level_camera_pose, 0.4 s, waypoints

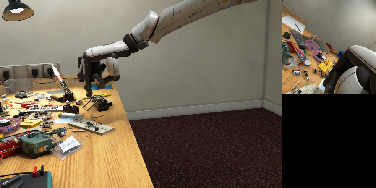R -175 209 931, -35 94 1, -94 -35 2, 0, tips 30 63 114, 25 68 177, 9 62 105, -14 57 94, -32 55 85. Camera 1064, -1 24 97, 100 5 0
R456552483465594501406465502000t500500500i500500500m500500500r500500500l500500500

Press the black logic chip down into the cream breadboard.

done
